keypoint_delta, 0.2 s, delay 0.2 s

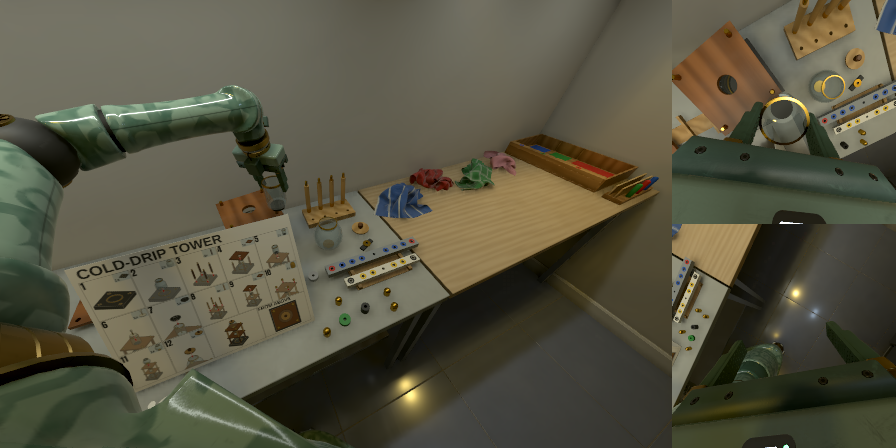R 475 199 11, 15 93 34, 91 0 -40, 110. L -169 334 515, 7 97 24, 96 -1 -27, 57. Base. Head 23 43. Camera 610, 0 68 73, 100 0 0

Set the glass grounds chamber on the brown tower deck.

R500500500500499500500499500 L422474533483501515499499492 E501500
